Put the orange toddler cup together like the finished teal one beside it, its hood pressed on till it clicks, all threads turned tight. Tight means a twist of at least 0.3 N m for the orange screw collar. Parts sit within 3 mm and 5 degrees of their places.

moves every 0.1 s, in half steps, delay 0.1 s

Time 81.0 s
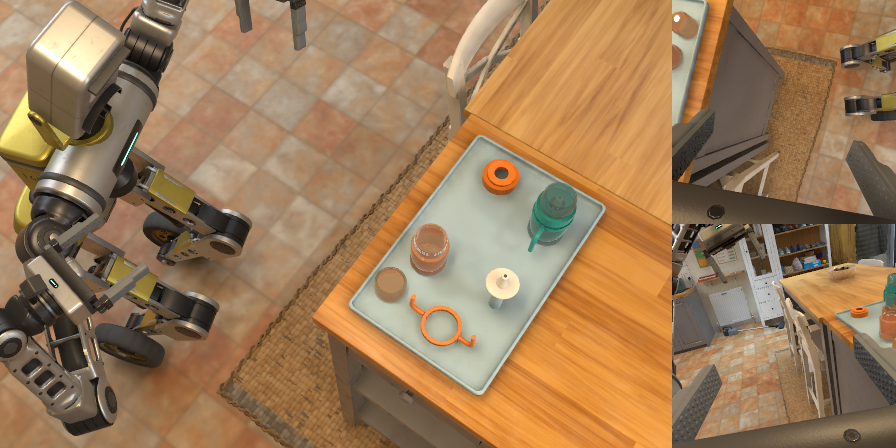C564 R405773376571508570570498429110e376839328 L461763464501591458420526554110e427758532

hold
B504500498
B515500493
B529500487
B542499481
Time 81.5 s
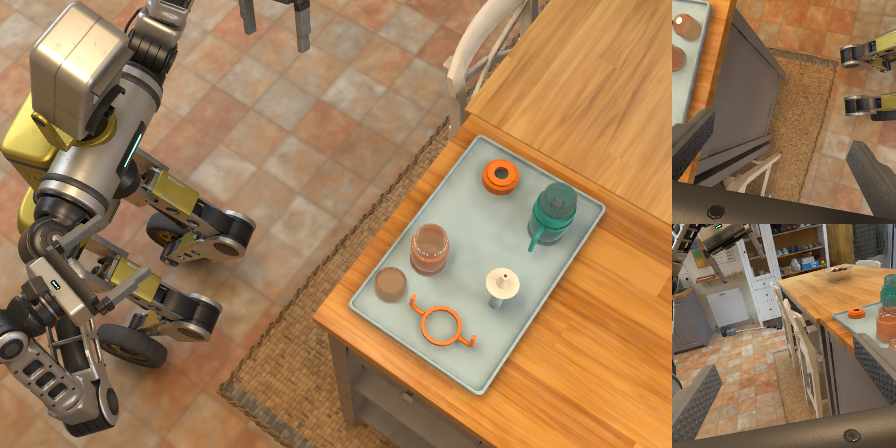C564 R409772374572507569569498427110e379839326 L466763460500591458421526556110e434758529

B552499477
B559499474
B561499473
B558498474
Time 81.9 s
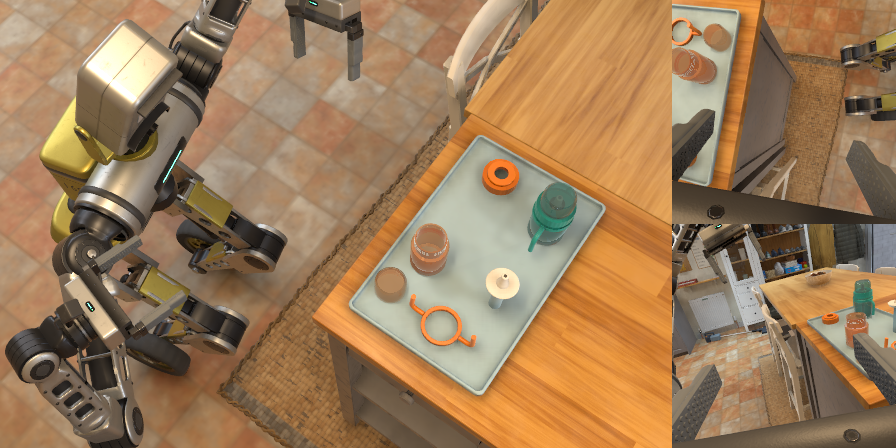C564 R429773361578508562562498422110e393839317 L493763442496591458426526562110e462758516

R498500500 B552498477
B543499481
B531500486
B516500492
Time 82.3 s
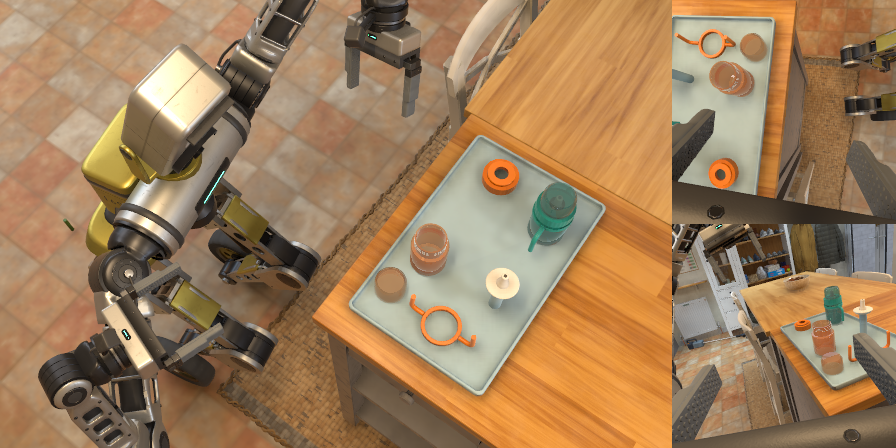C564 R439773352581508558559499419110e403839308 L508763430494591458429526566110e484758503

hold
hold
hold
hold
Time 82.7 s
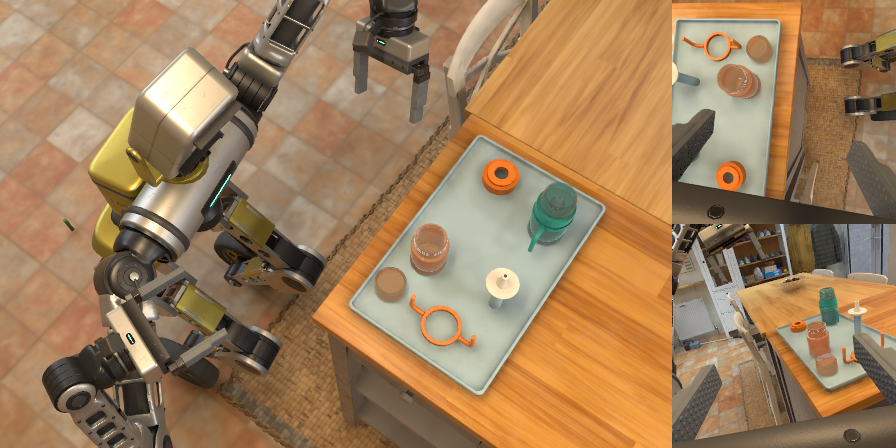C564 R439772352581508558558498419110e403839308 L508763429494591458430526566110e485758502

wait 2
R500498500 L500498500
R500488500e500488500 L500488500e500488500
R500476500e500476500 L500476500e500476500
R500466500e500466500 L500466500e500464500
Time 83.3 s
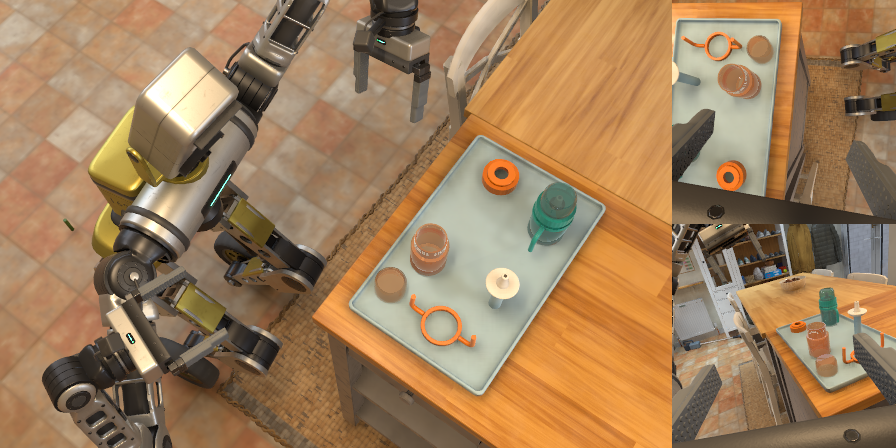C564 R439771351581507558558498419110e403836308 L508761429494591458430526566110e485756502

R500456500e498456498 L500456500e500458498
R500446500e497446495 L500446500e499452494
R500450500e498450498 L500450500e499454496
R500456500e498456500 L500456500e500456498
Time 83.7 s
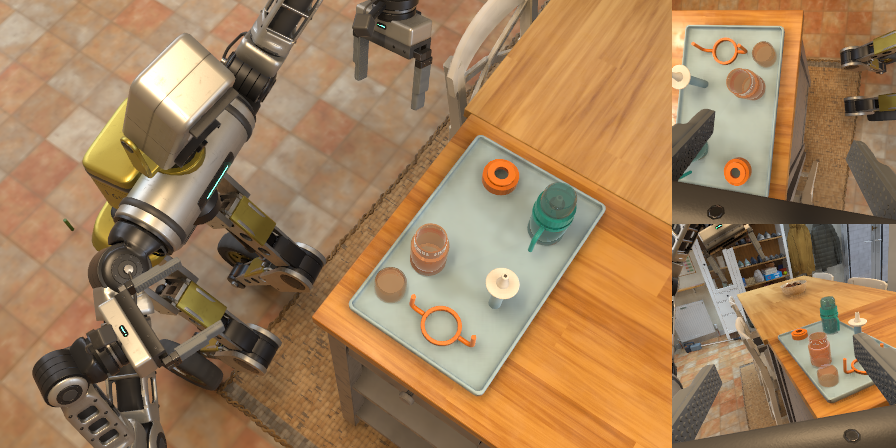C564 R439760351581508558558498419110e402826307 L508751429494591458430526566110e485746501

R500458500e500458500 L500458500e500458500
R500458500e500458500 L500458500e500458500
R500460500e502462500 L500460500e500460502
R500460500e502462500 L500460500e500460500
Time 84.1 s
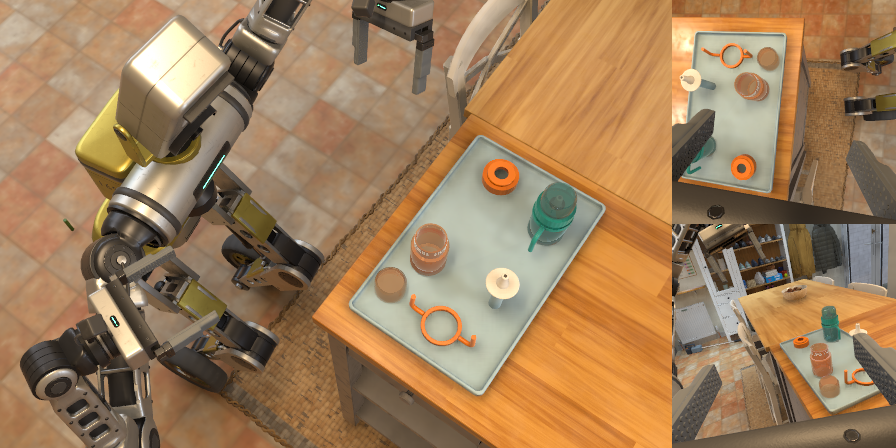C564 R439751351581508558558498419110e402817307 L508742429494591458430526566110e485737501

R500460500e500460500 L500460500e500460500
R500460500e500460500 L500460500e500460500
R500460500e500460500 L500460498e500460500
R500460500e500460500 L500460500e500460500
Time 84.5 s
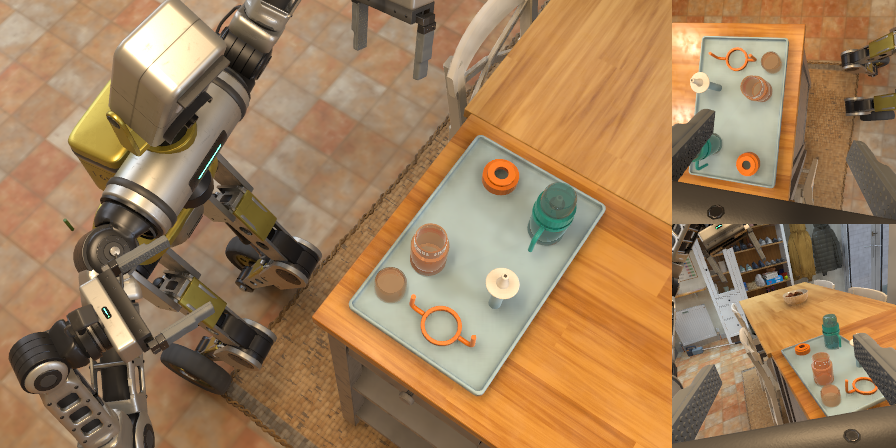C564 R439741351581508558558498419110e402808307 L508732429494591458430526566110e485728501

R500460500e500462500 L500460500e500460500
R500462500e500462500 L500462500e500460502
R500462500e502462502 L500462500e500460502
R500468500e504468503 L500468500e501462506
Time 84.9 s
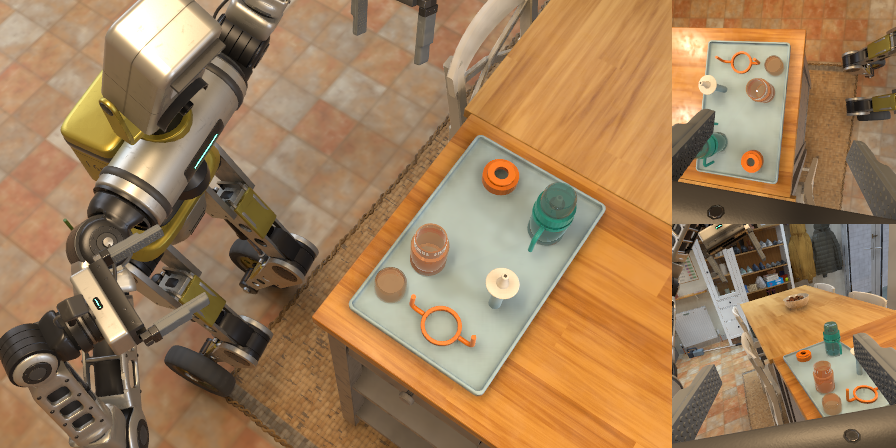C564 R439733351581508558558498419110e402800307 L508723429494591458430526566110e485719501

R500478500e505478505 L500478500e502470509
R500490500 L500490500
hold
hold
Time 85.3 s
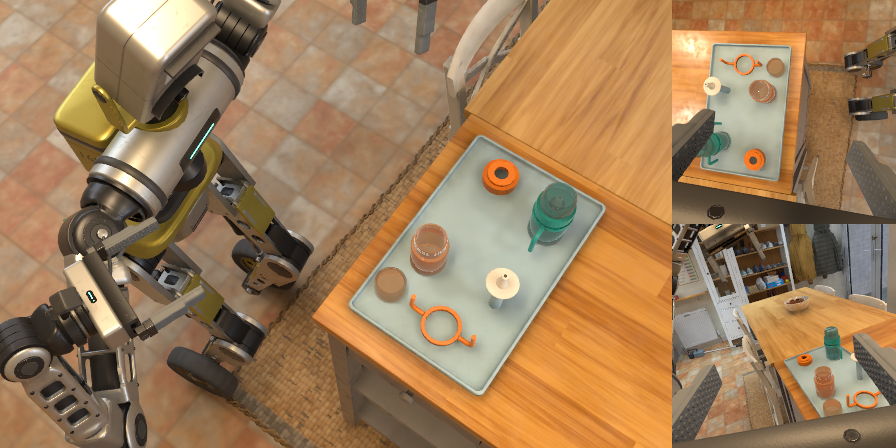C564 R439730351581508558558498419110e403797308 L508721429494591458430526566110e485716502

hold
hold
hold
L504502499
L513514496497496504500
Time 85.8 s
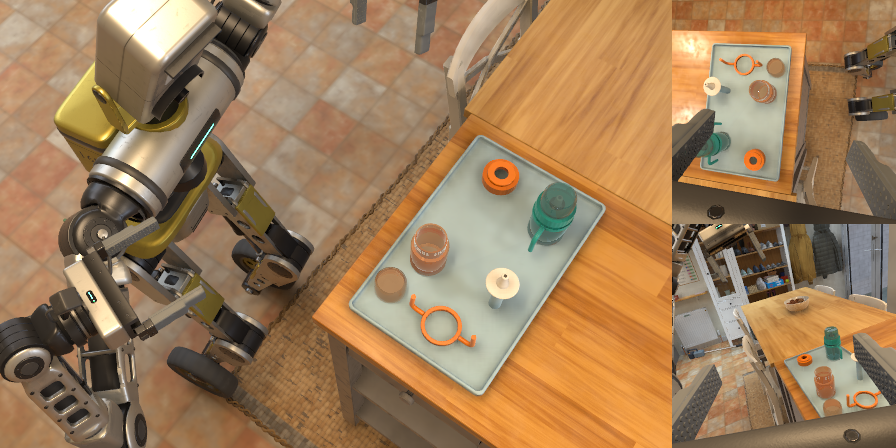C564 R439730351581508558558498419110e403797308 L508721429494591458430526566110e485716502

L527530495494490509500e524524513
L542546494490484512500e537540519
L554562492487478514500e542552524
L561576491485474517500e546564529
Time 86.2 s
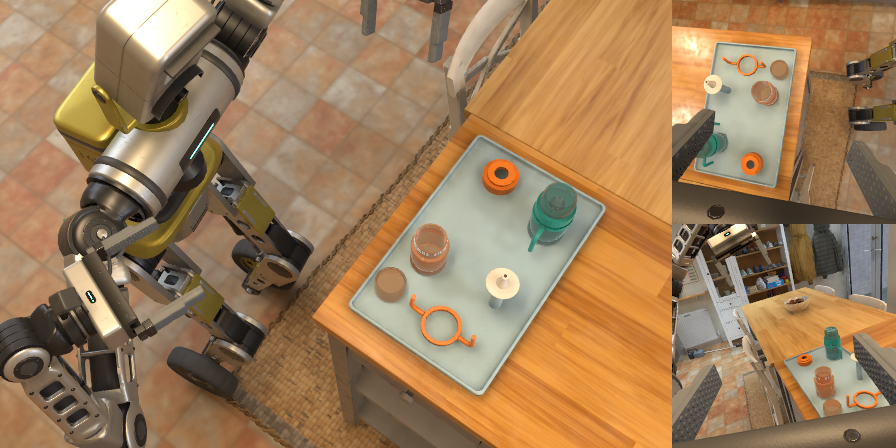C564 R439730351581508558558498419110e403797308 L517730428492587452421524556110e492724506

L564586494484470521500e542574534
L565594498482466521500e535582541
L562596503480462521500e526588546
L557596511480460521500e515588550
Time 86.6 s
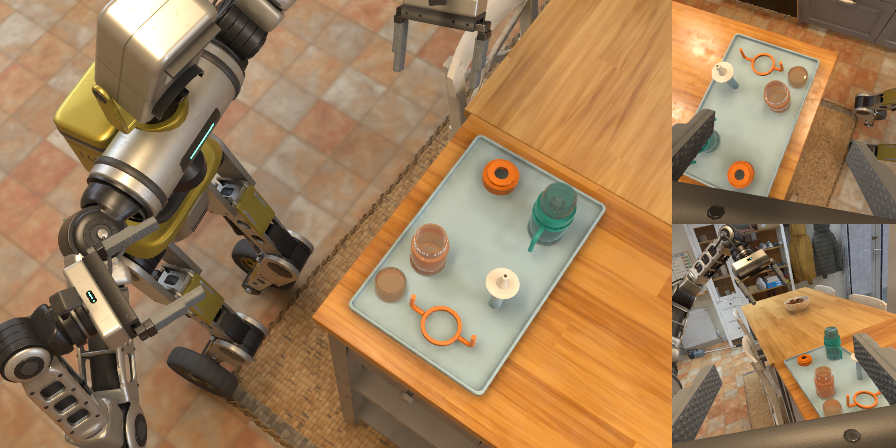C564 R439730351581508558558498419110e403797308 L530750427493578438407516532110e500741514

L550592517482460519500e503584549
L543584522485462517500e493576548
L534576525485464514500e486568544
L528564526488468512500e478550541
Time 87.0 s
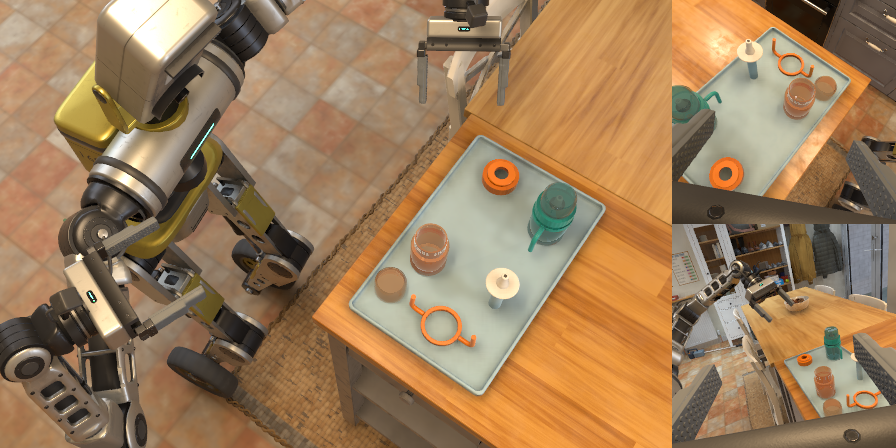C564 R439730351581508558558498419110e403797308 L539766430501571429400507506110e499757524

L520550524490472508500e477540534
L513536519493480507500e481526525
L508524512495488503500e489518514
L505510507498494502500
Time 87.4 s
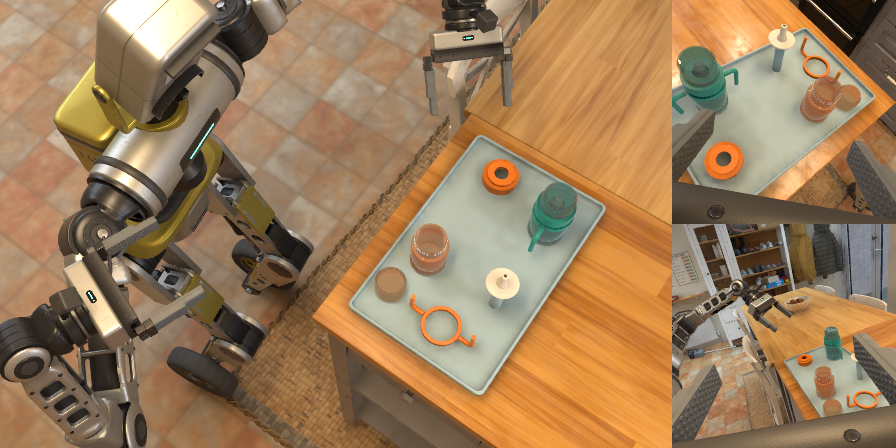C564 R439730351581508558558498419110e403797308 L543777435510566425401500486110e495764530

L502502502
hold
hold
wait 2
L498500500
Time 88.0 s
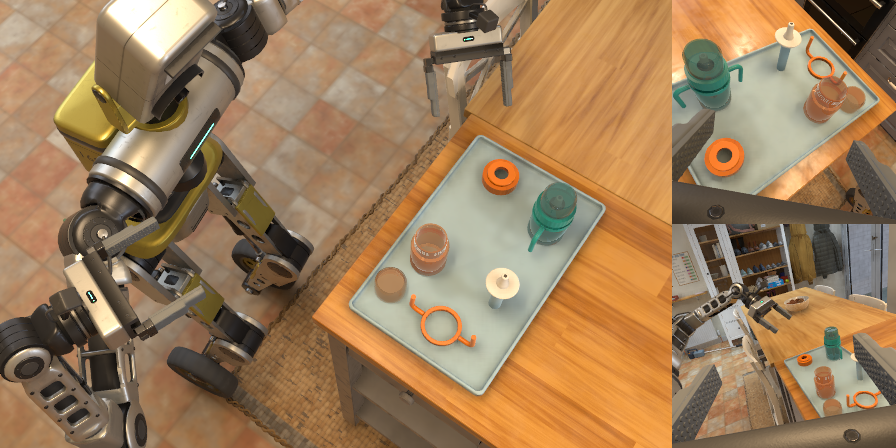C564 R439730351581508558558498419110e403797308 L543777435511566425401500485110e495764530

hold
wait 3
R504498501500498500500
R510496500502496500500
R519494497502494502500
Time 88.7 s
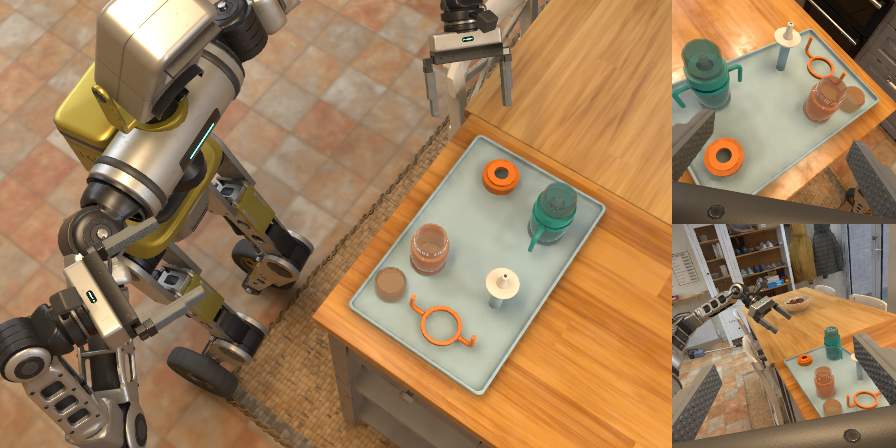C564 R440730351581507559559498419110e403797308 L543777435511566425401500485110e495764530

R527494497502492502500
R535492498502490502500
R545492498504488503500
R555492498505488505500
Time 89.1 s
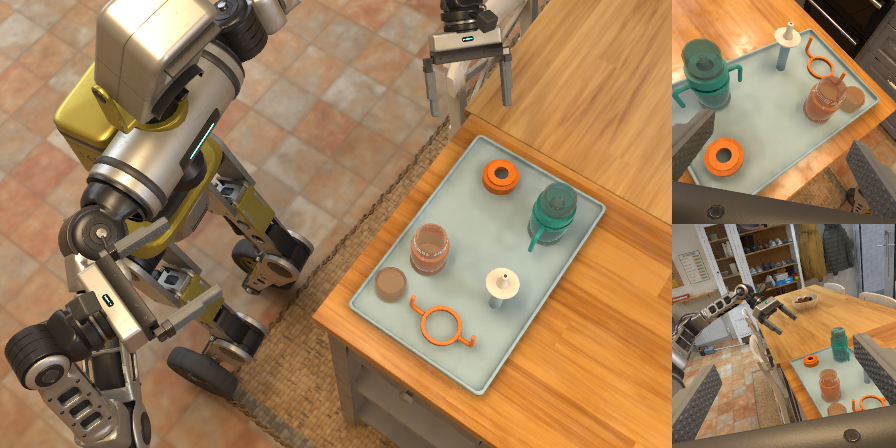C564 R446728351576508564564501423110e407795308 L543777435511566425401500485110e495764530

R565494500505488505500
R575500502503488507500e526490503
R587506504502488509500e526490503
R595512505502488509500e526486503
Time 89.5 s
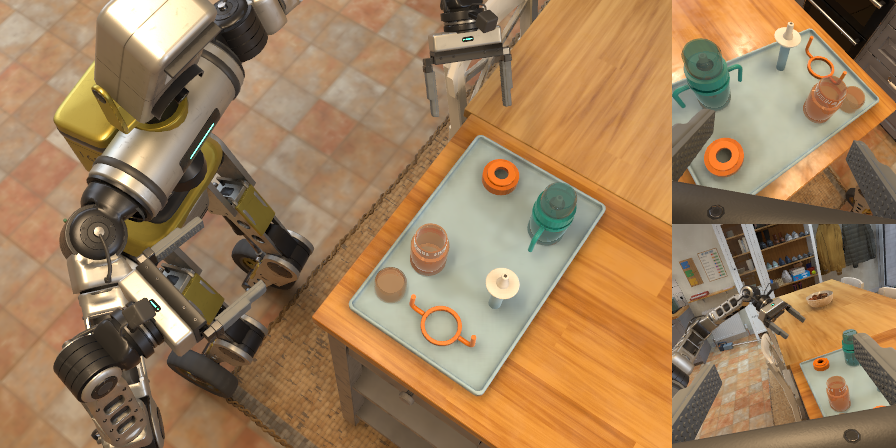C564 R464728351568510572572507431110e413793309 L543777435511566425401500485110e495764530

R602522511502490509500e529488505
R607532514500494510500e533490508
R611544516496496511500e533486508
R612556519494498513500e531482508
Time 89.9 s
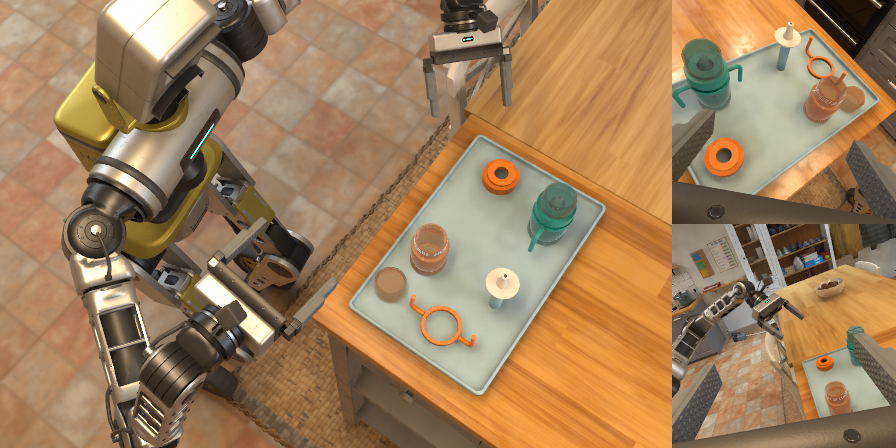C564 R484733354563515576575512435110e420790310 L543777435511566425401500485110e495764530

R610568518492500513500e529482507
R607578518488500512500e525482507
R601586517485502514500e529482509
R593592513483504513500e525482509
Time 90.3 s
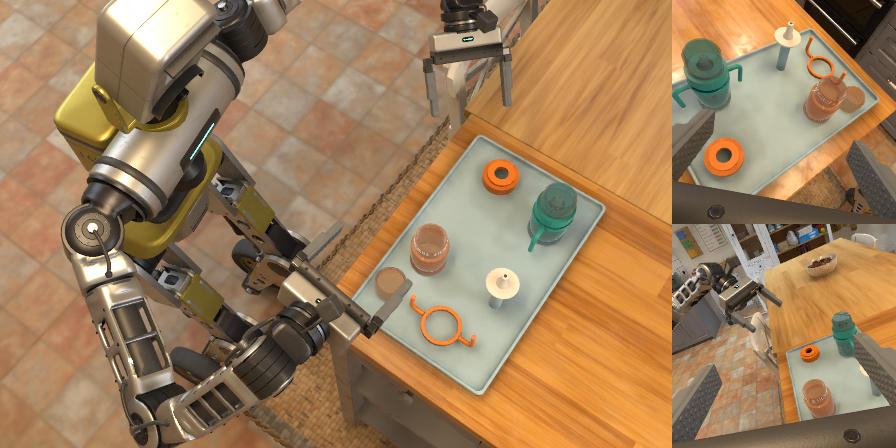C564 R507748358560527576575515435110e426786312 L543777435511566425401500485110e495764530

R584594507482504511500e523482508
R573596501478504510500e519482508
R562594495478506510500e519484508
R552588491478506508500e517484507
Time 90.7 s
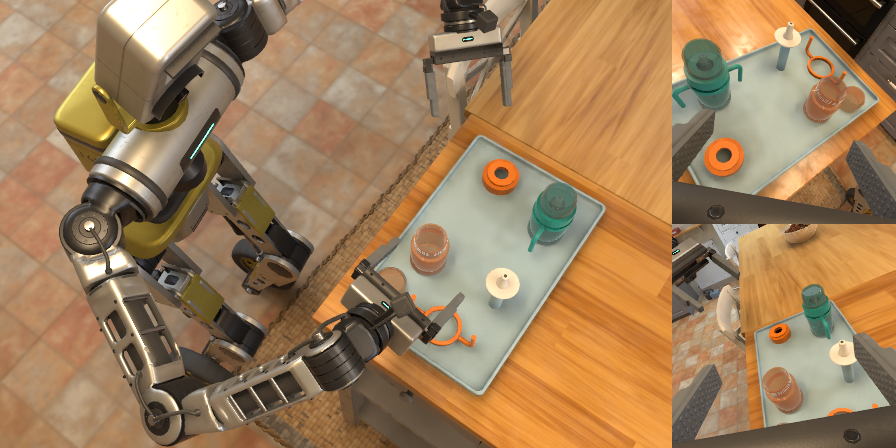C564 R526771359559544568572511431110e431783314 L543777435511566425401500485110e495764530

R543580488479504506500e513486506
R534570484480504507500e513488506
R525560484483504505500e513494506
R521548486485502503500e507494505
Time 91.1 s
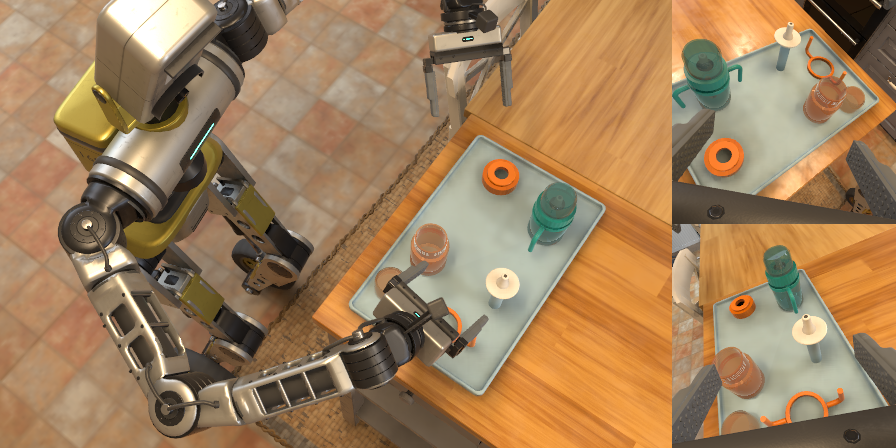C564 R533785356558555560570505428110e434780316 L543777435511566425401500485110e495764530

R515536486487502502500e508492503
R508522491491502502500e502492500
R503512496
L500498500
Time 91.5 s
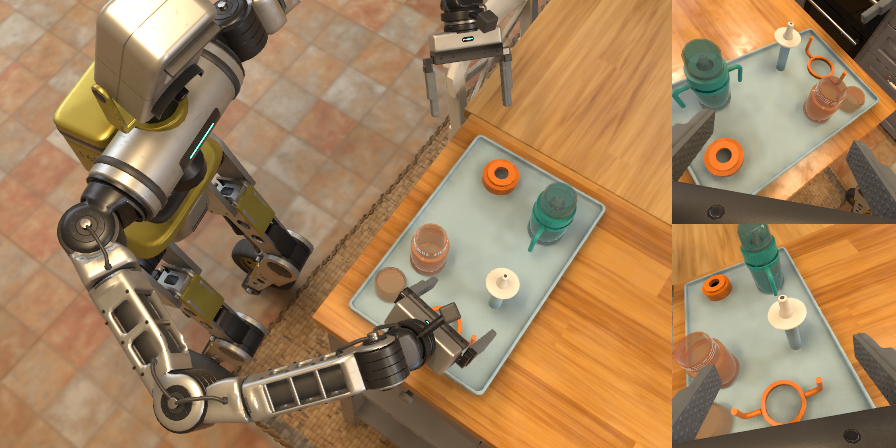C564 R536792354558561555569500428110e435779316 L543777435511566425401500485110e495764530

hold
hold
hold
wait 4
R506518499500500500460
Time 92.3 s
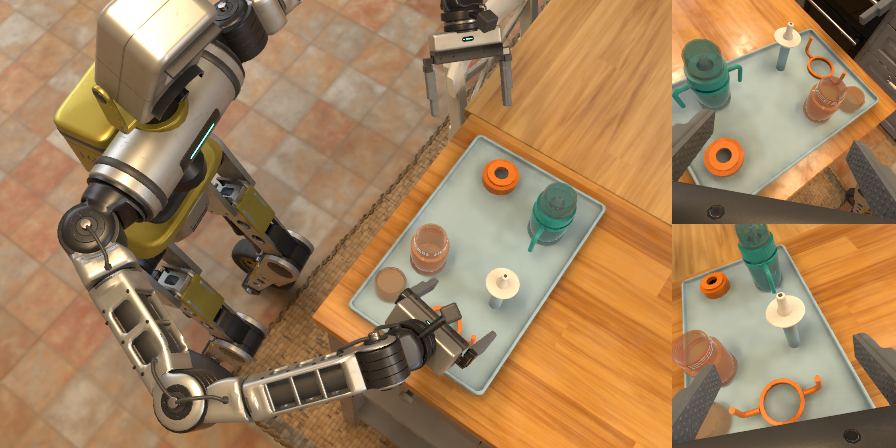C564 R536792354558561555569500427110e435779316 L543777435511566425401500485110e495764530

R514540499500500500460
R525562498500500500460
R531574498500500500468
R531582496
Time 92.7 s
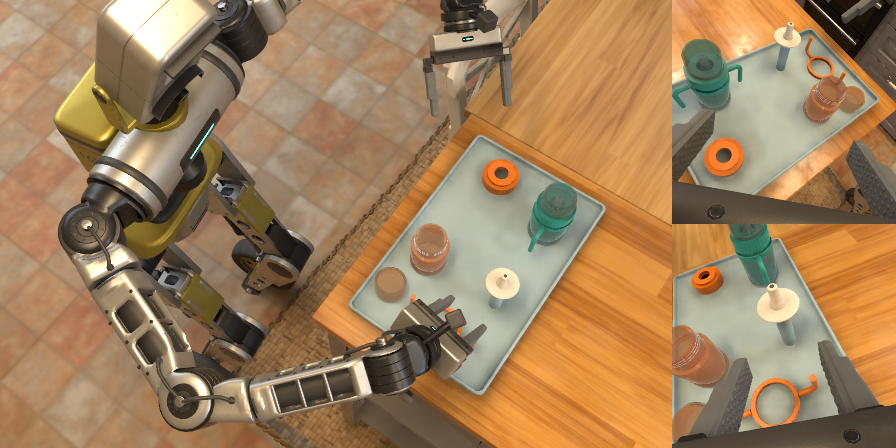C564 R539802353557561555569500428040e438784319 L543777435511566425401500485110e495764530

R527582495
R517576497
R508566499
R504552499
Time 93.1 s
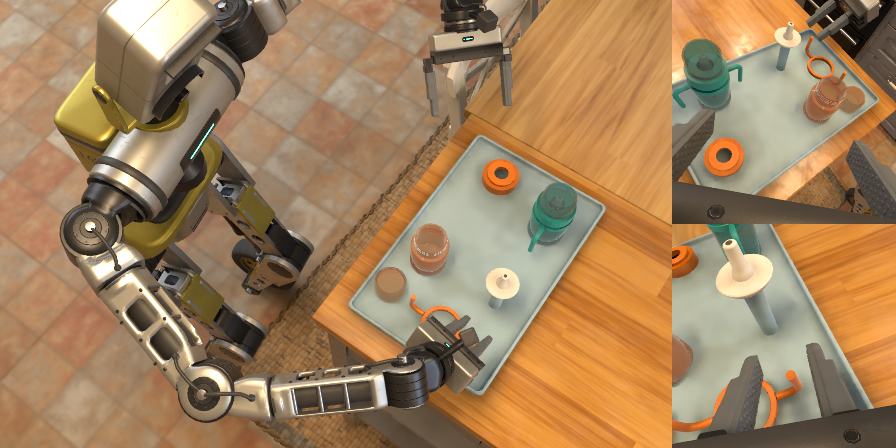C564 R544820353557561555569500428038e441791323 L543777435511566425401500485110e495764530

R502540500
R500520500
R498506500
hold
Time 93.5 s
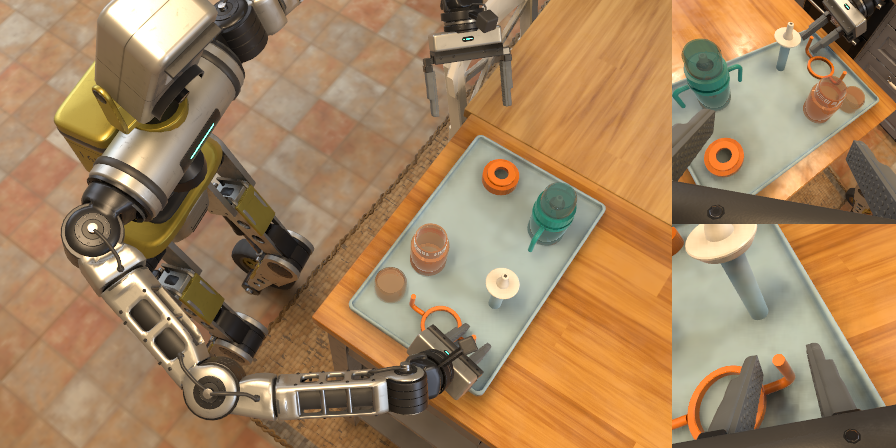C564 R545826353557561555569500428038e441794324 L543777435511566425401500485110e495764530

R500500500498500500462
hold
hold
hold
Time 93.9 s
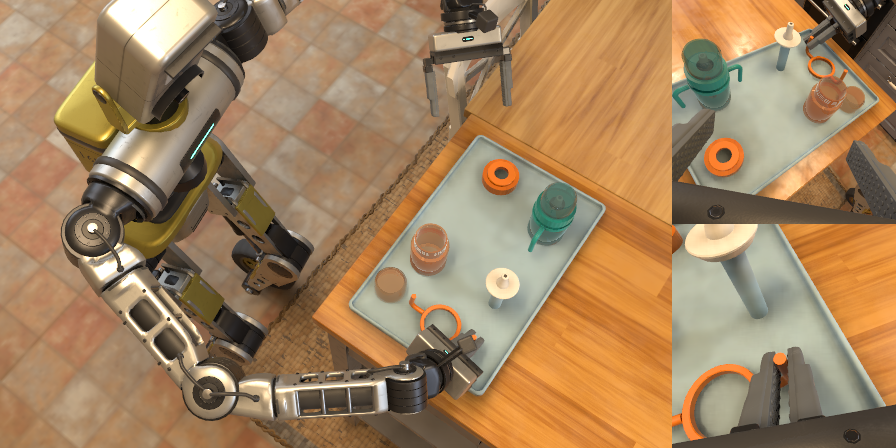C564 R545826353558561554569500428008e441794324 L543777435511566425401500485110e495764530

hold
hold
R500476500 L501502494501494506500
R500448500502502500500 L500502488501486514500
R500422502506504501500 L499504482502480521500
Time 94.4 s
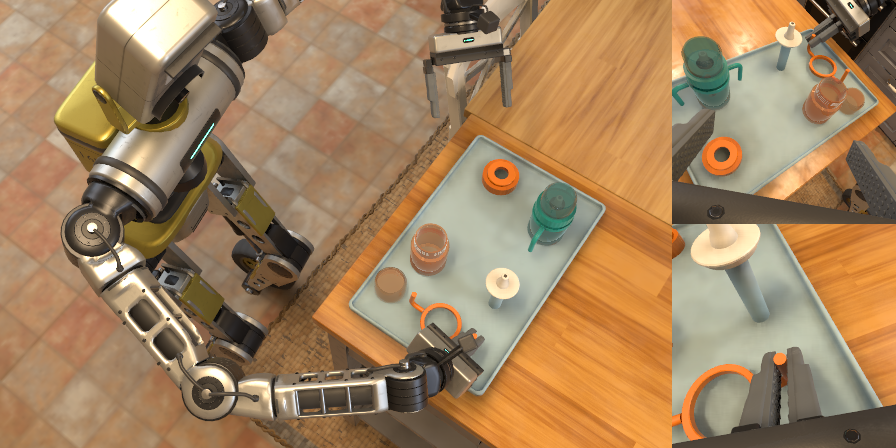C564 R545819353558561554568500427008e441791323 L543777434511567426403493479110e496764529

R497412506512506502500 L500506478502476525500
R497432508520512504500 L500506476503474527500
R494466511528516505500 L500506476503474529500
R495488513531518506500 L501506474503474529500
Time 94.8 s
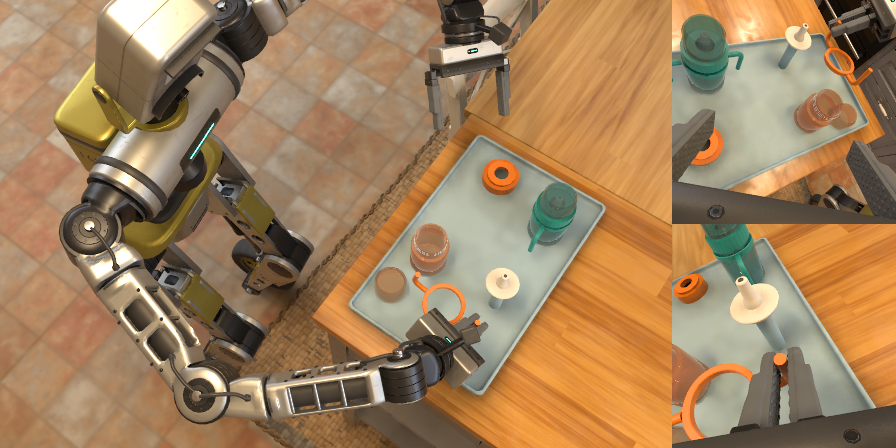C564 R544807355562553558561515422008e439788321 L543779428511571430412474461110e499762525

R496494511533520506500 L501506474503474527500
R496496511533520506500 L500506476503474527500
R494498511532520504500 L500506476501474529500
R494498511532518504500 L498506475501472529500e512482478
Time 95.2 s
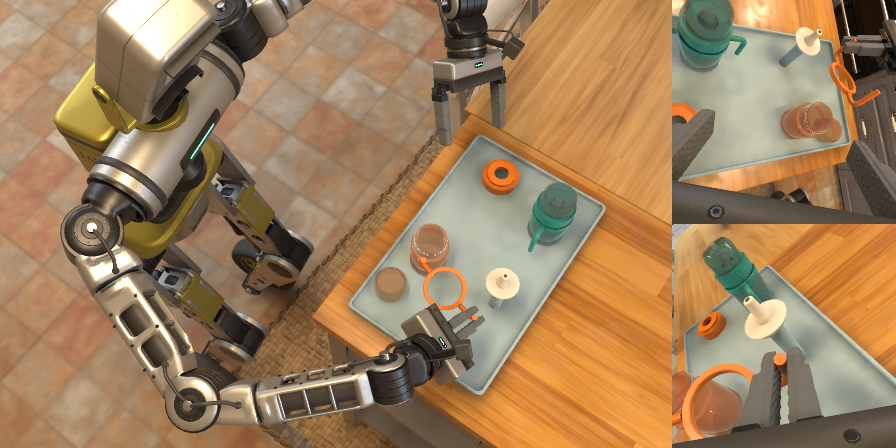C564 R543806357568543559549534420008e434793319 L543780424509574433426460446110e503760520

R494496511531518506500 L498506475503474529500
R496496511531520506500 L498506475503474527500
R496498511531520506500 L501508474503474527500
R494498509531518506500 L501506474503474529500
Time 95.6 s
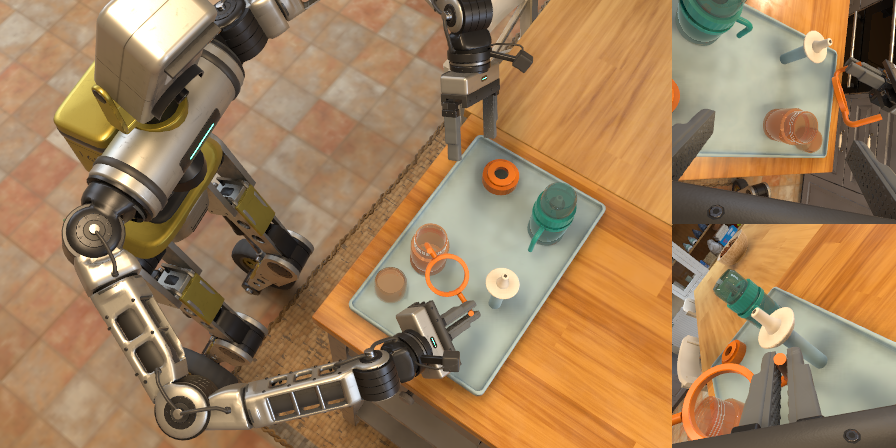C564 R542805360576531558534557425008e430796317 L543781417506577436451447431110e506756515

R494496509531518506500 L498504475503474529500
R496498509531518506500 L498506475501474527500
R496496509531520506500 L498506475501472527500
R494498509531520506500 L499506473503474529500
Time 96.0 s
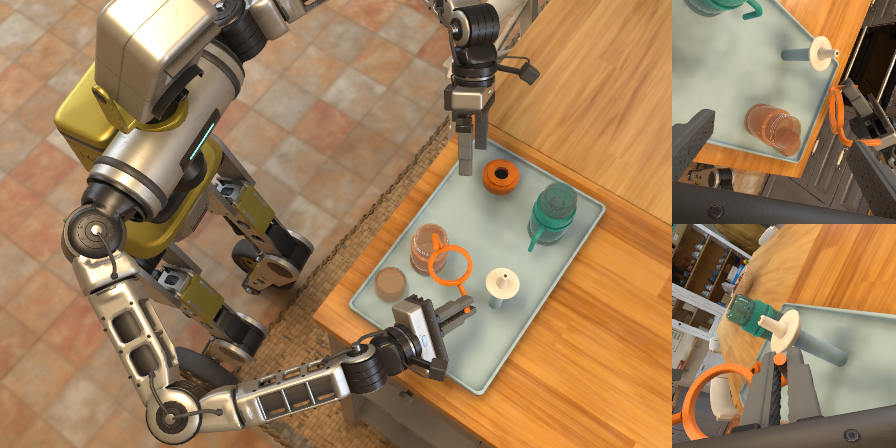C564 R541804362582521553521574437008e426798316 L543783412502579438478440423110e508754509

R494496509531518506500 L499504473503474529500
R495498507528516505500 L498504477502476525500
R497498508524516504500e499450482 L499504482502480521500
R496496509524512504500e510424481 L499504484503482519500
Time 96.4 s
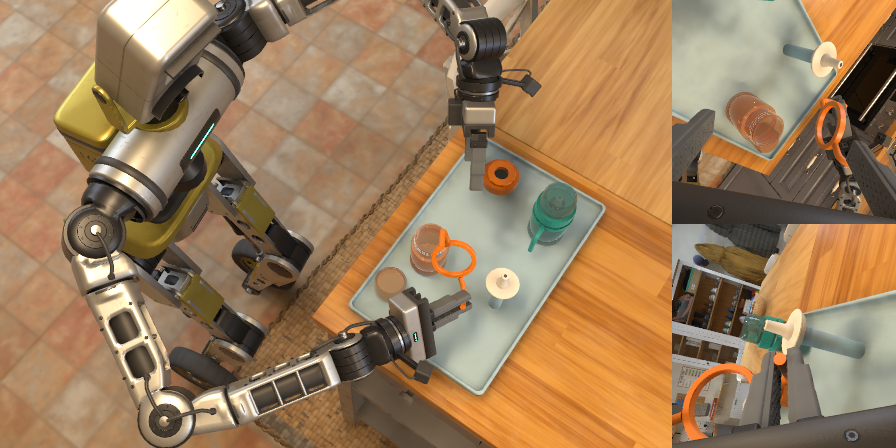C564 R540804363587515546513585449008e424793313 L543783408498580440500440420110e510753503

R497496508520510504500e513420486 L499504484501484516500
R498500500516510503500e513438494 L501502486499488514500
R498500502514510503500e511456498 L500502490500488512500
R497500504513510505500 L500502490502488513500
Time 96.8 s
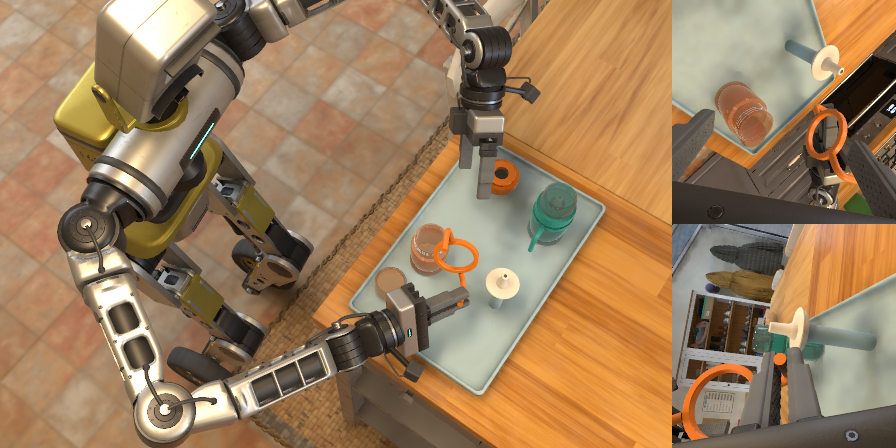C564 R539804364591511541507592461008e426780311 L543784405495580440517441421110e511752500

R497500504519512506500 L499502484503484517500
R495498505526516505500 L498504477502478523500
R495500507529518505500 L499506473501474527500
R495500507531520506500 L499504473503474529500
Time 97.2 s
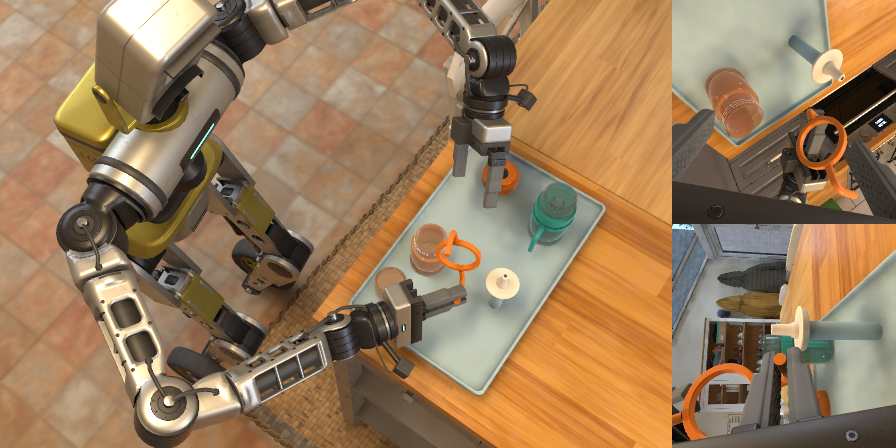C564 R538803365595507531499598480008e428776312 L542785400491580440540448425110e512752496

R495500507531520506500 L499504473503474529500
R495500507529518505500 L499504473501474529500
R495500505524514504500 L499504473501474529500e503492474
R495500503518510503500 L499504473503474529500e503492474
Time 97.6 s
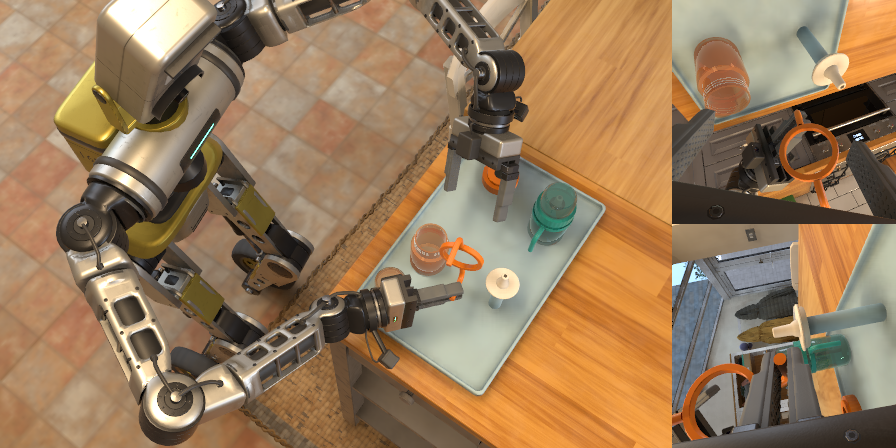C564 R537803366598506521495600498008e430776313 L542786395486578439561459433110e513751490

R498500502510506502500 L499502473503474527500
R500500502 L499504473503474527500
L501504474501474527500
L501504474501474527500
